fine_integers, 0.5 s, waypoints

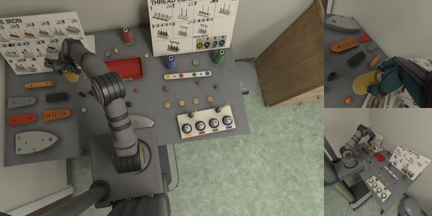R 490 271 140, 0 -1 -100, 1 100 -1, 37, tips 13 15 105, 18 64 105, 3 64 106. Base. Camera 64 -116 1095, 19 -3 -98, -15 -99 0
49001,27053,14038,151,31378,-85,3660,1302,1463,10460,1793,6407,10534,295,6360,10580,0,0,0

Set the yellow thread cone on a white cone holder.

44569,15405,19363,4547,31065,-20,2107,1302,3163,10160,1793,5507,10434,395,5560,10380,2,-2,1
